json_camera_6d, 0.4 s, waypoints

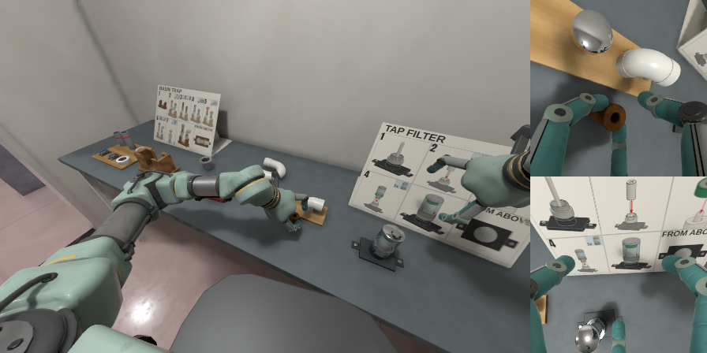R 428 33 395, 30 25 92, 47 80 -37, 109, tips 0 -63 146, 54 31 147, -54 31 146. L 98 121 556, 55 43 72, 71 -69 -13, 37, tips 0 34 147, 20 -11 147, -20 -11 147. Base. Head 15 40. Camera 502, 0 -76 -64
{"right": {"position": [0.428, 0.033, 0.395], "rotation": [0.829, -0.547, -0.119, 0.473, 0.799, -0.372], "gripper": 0.109, "thumb": [0.000, -0.063, 0.146], "index": [0.054, 0.031, 0.147], "middle": [-0.054, 0.031, 0.146]}, "left": {"position": [0.098, 0.121, 0.556], "rotation": [-0.443, -0.576, 0.687, 0.708, -0.695, -0.125], "gripper": 0.037, "thumb": [0.000, 0.034, 0.147], "index": [0.020, -0.011, 0.147], "middle": [-0.020, -0.011, 0.147]}, "base": [0.000, 0.000, 0.000], "head": [0.260, 0.697]}

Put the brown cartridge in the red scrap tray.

{"right": {"position": [0.429, 0.034, 0.395], "rotation": [0.829, -0.546, -0.119, 0.473, 0.799, -0.372], "gripper": 0.110, "thumb": [0.000, -0.062, 0.146], "index": [0.055, 0.031, 0.146], "middle": [-0.054, 0.031, 0.146]}, "left": {"position": [0.097, 0.113, 0.549], "rotation": [-0.443, -0.576, 0.687, 0.708, -0.695, -0.125], "gripper": 0.022, "thumb": [0.000, 0.034, 0.147], "index": [0.013, -0.010, 0.144], "middle": [-0.012, -0.010, 0.143]}, "base": [0.000, 0.000, 0.000], "head": [0.260, 0.697]}
